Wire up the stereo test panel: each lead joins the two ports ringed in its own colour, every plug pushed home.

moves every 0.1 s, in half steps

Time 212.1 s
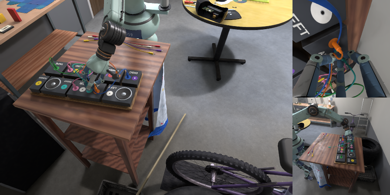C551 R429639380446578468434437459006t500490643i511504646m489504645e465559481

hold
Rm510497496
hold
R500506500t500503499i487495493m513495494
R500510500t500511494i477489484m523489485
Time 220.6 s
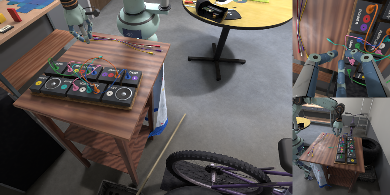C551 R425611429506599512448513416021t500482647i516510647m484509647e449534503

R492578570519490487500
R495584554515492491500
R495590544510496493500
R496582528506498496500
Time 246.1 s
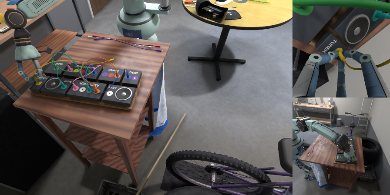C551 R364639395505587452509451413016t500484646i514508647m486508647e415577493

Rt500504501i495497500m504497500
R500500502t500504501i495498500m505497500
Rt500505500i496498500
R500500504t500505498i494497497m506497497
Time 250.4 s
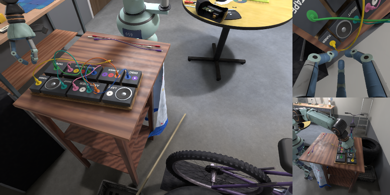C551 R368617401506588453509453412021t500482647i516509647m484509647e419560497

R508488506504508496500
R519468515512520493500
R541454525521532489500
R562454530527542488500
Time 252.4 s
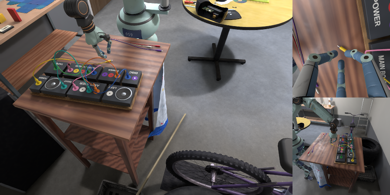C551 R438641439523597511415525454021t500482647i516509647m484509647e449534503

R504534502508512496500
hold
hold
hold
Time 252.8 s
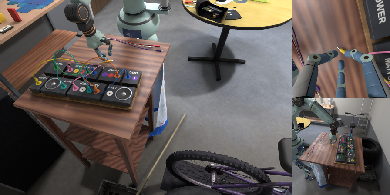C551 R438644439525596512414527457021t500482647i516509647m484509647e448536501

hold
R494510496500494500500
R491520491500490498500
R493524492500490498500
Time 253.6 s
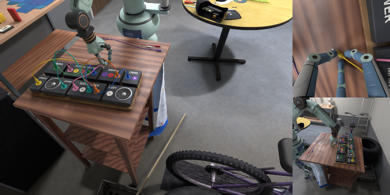C551 R437651438525596514417528452022t500481647i516509647m484509647e446541497

R504506504
R508506504
R508506504
hold
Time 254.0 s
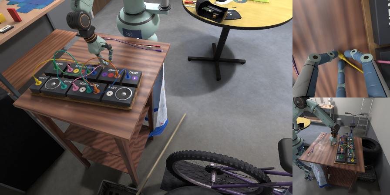C551 R438651439524596514417528452019t500483646i516509646m484509646e447541497

Ri501500500
Rt500498501
hold
Ri497498500m503498500
R504504502
R508502504500498502500i496498501m504498501
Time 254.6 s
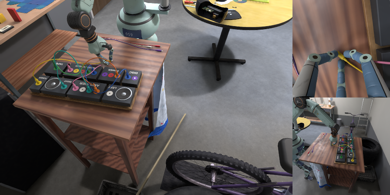C551 R438651439524596514417528452016t500482646i513507646m487508646e447541497

R508502504i496498500m503498500
R506504504500500500500i496498500m504498500
R504504502t500503499i497499498m503498498
R504500502t500507497i494497496m507497496
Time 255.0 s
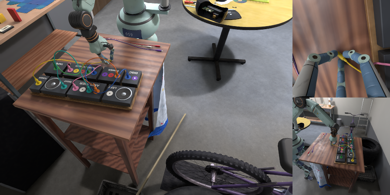C551 R439651440524596514417527451014t500482646i512506646m488506646e448540498

R504494502
R502482502i493497497
R500466500t500502500i493498497
R500458500i492498496
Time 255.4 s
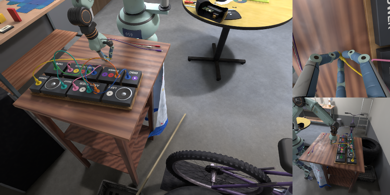C551 R440646440524596514417527451009t500487645i511505646m489505646e448538499

R500472500m507498496
Ri492499497
Rm508499497
R500500500i492500497
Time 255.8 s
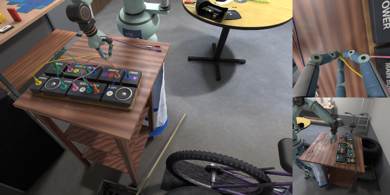C551 R440644440524596514417527451009t500486645i511505646m489505645e449536501

hold
hold
R500480498494490502500t500501499i491498496m509499496
R498456498486478503500i490498495m510498495
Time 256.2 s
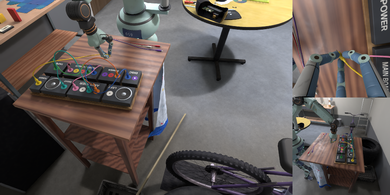C551 R440642440523597513419526448009t500487645i511505646m489505646e449535502

R492440494480470505500
R485434489476464507500m510498495
R475436482474462506500i489498495
R467436478474460506500
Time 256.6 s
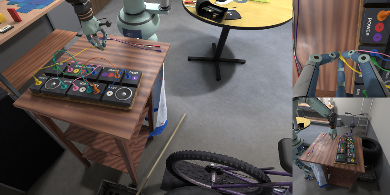C551 R436628437517599500434512426009t500487645i511505646m489505645e452527510

R462442474474460506500m510499496
R460452471474460506500
R454460467474460506500
R452468467474462506500m511499495
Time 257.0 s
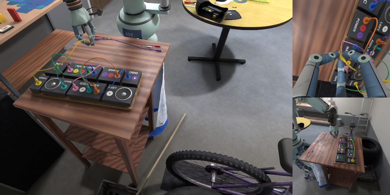C551 R425616429514598483464489407009t500487644i511505646m489506646e450525514

R448476467474462506500t500499500
R448484467474460506500
R448496467474460506500i489499495
R452506469474460506500t500503499i492496496m508496496
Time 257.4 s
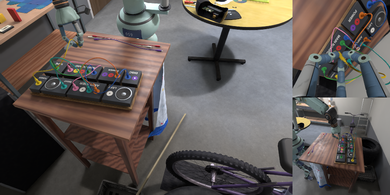C551 R414613422517594469493470405010t500486644i511505646m489506645e445527513

R456520471472460506500
R458530473472460506500
R463542480474462506500i491498496
R471552484474462506500m508498496
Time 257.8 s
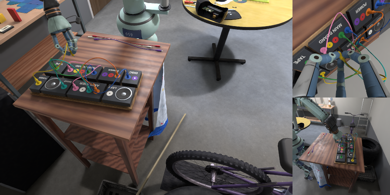C551 R406621416524587457522452415009t500487644i511504646m489504645e438532510

R481556489476466505500
R486558493480472505500
R492550498484478505500
R496540502488482503500m509498496
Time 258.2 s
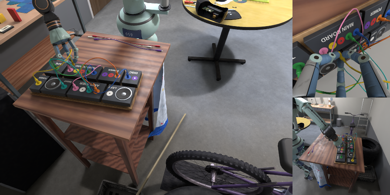C551 R403632415531581450540442429008t500487644i511504646m489504645e432539506

R498524502494490502500
Rt500503499i491497496m509497496
hold
hold
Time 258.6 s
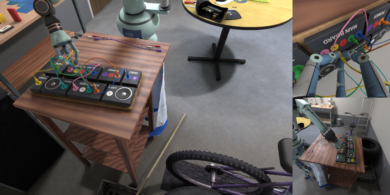C551 R403634415532581450542441431008t500488644i511504646m489504645e430540505

hold
R500510500490500495500t500503499
R500518502483500491500
R498518502488500493500
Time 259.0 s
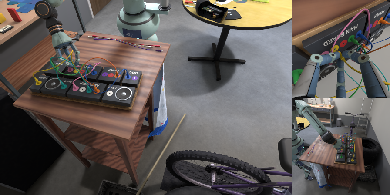C551 R403636415535575444539434436008t500489644i511504646m489505645e429541506

R498512498m509496496
R500510498i490496495
R502512500
hold
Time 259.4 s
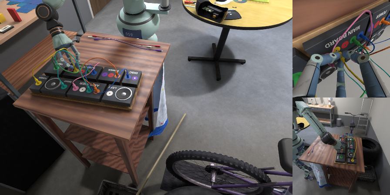C551 R403638415535575444540434436006t500490644i511504646m489504646e428542505

Rm510496495
hold
hold
hold
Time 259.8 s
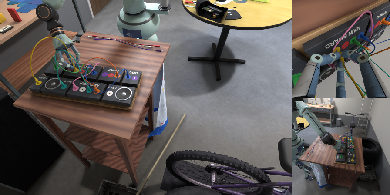C551 R403638415535575444540434436006t500490644i511503645m489504646e428542505

hold
hold
hold
hold
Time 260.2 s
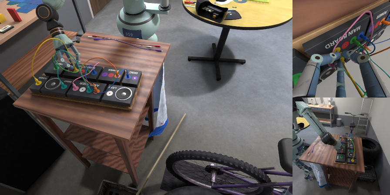C551 R403638415535575444539434436006t500490644i511503645m489504646e428542505

hold
hold
hold
R500496498512500507500
R502492496523500513500
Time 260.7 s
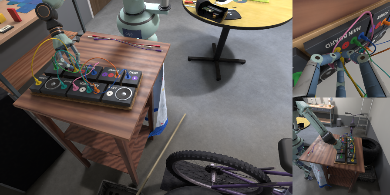C551 R403638415532579448542439432006t500489644i511503645m489504646e429542505

R502488496527500518500
R502486496527500520500t500502499
R500486496527500520500
R502488496527500518500
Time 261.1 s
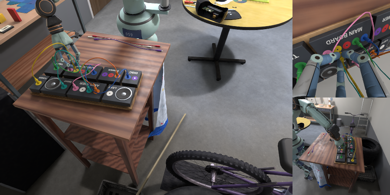C551 R403636414520592466549460422007t500489644i511503645m489504646e433541502

R502490496527500518500
R502490498525502518500
R500494498515502513500
hold
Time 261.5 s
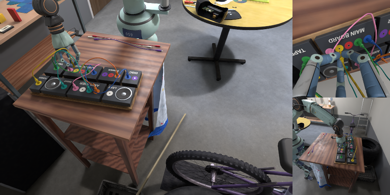C551 R403634414511597479551477417007t500489644i511503645m489504646e437543499

R500500500
hold
hold
hold
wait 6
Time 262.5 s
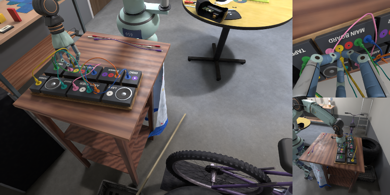C551 R403634414510597479551477417007t500489644i511503645m489504646e437543499

hold
hold
hold
hold
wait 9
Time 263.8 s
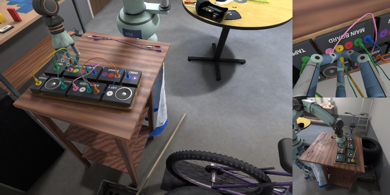C551 R403634414510597479551477417007t500489644i511503645m489504646e437543499

R502508502498500498500
R502516502
R500516500498500498500
R500512498
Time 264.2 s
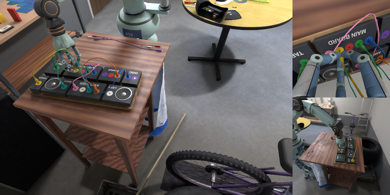C551 R403637414512597478551475417007t500489644i511503645m489504646e436544499

R500510498
R500508500
R500506500
hold
